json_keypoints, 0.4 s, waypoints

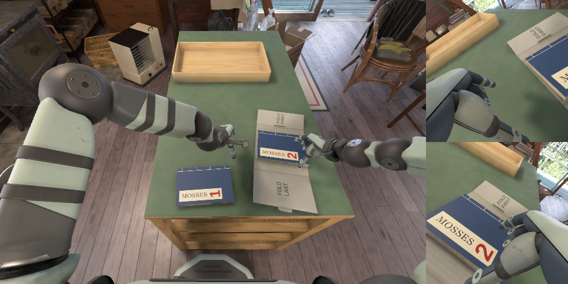R 490 -291 896, 4 38 -92, 99 -11 0, 60, tips 13 -10 103, 13 89 104, 5 37 63, -8 34 56. L 524 -73 898, -2 -37 -93, -100 8 -1, 61, tips 13 10 103, 13 -89 104, 5 -37 63, -9 -33 55. Base. Head 0 54. Camera 128 -2 1459, 58 0 -81, 0 -100 0
{"right": {"points": [484.9, -336.5, 1006.8, 450.0, -286.1, 896.0, 530.0, -294.9, 896.1], "thumb": [12.6, -10.3, 103.3], "index": [13.0, 88.7, 103.6], "middle": [5.1, 36.8, 62.7], "ring": [-8.4, 33.8, 55.8]}, "left": {"points": [525.7, -29.1, 1009.4, 483.6, -70.1, 897.3, 563.9, -76.3, 898.3], "thumb": [12.9, 10.4, 103.3], "index": [12.7, -88.6, 104.0], "middle": [5.0, -36.9, 62.6], "ring": [-8.6, -33.4, 55.5]}, "base": [0.0, 0.0, 0.000], "head": [0.002, 0.944]}

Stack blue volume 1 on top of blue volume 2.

{"right": {"points": [426.7, -197.9, 1012.2, 386.7, -151.9, 901.4, 467.1, -151.9, 901.4], "thumb": [12.6, -10.4, 104.0], "index": [13.0, 89.6, 103.6], "middle": [4.9, 37.1, 63.4], "ring": [-8.4, 33.9, 55.8]}, "left": {"points": [433.4, 113.5, 1009.6, 396.0, 67.9, 897.7, 476.0, 70.5, 898.5], "thumb": [12.8, 10.4, 103.4], "index": [13.5, -88.1, 103.6], "middle": [5.1, -37.0, 63.4], "ring": [-8.6, -33.4, 56.3]}}
